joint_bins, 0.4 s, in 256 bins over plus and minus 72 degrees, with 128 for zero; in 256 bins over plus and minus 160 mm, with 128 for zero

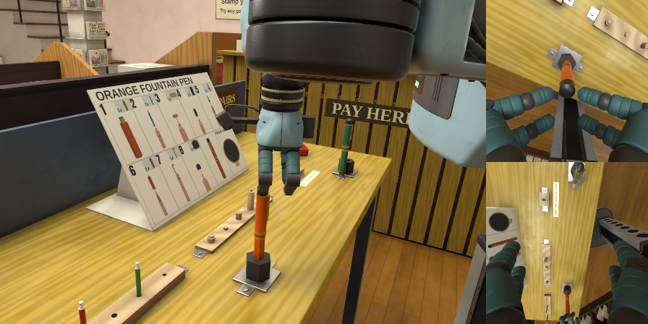R joints 45 109 -7 141 -51 102 62, 250 -299 330, 0 0 -100, -97 26 0, 112, tips 19 -66 131, 19 66 131, -19 66 131, -19 -66 131. L joints 97 41 -99 129 -89 83 5, 338 91 156, 0 -1 -100, 14 -99 1, 23, tips 19 18 108, 19 -21 108, -19 -22 109, -19 21 109. Torso joints 783. Base. Camera 305 626 397, 15 -93 -34, -98 -17 4

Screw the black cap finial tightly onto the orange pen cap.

128 128 128 128 128 128 128 255 128 128 128 128 128 128 128 128 128 128 128 128 127 123 129 122 128 129 213 44 128 128 128 128 129 128 128 129 128 128 127 128 128 128 128 128
